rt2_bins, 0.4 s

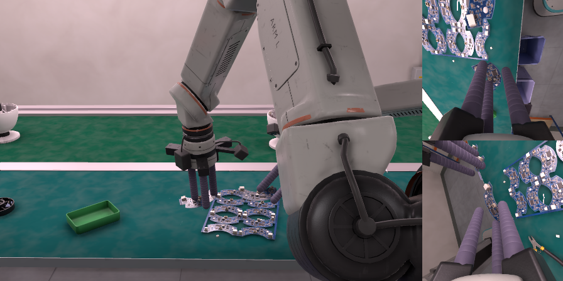R 577 272 127, -26 66 -70, 96 24 -13, 34. L 573 410 112, 9 -6 -99, -99 -14 -8, 33. Camera -307 362 616, 92 3 -38, 3 -100 -1

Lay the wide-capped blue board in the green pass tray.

0 121 173 117 126 143 81 191 148 199 124 134 130 164 202
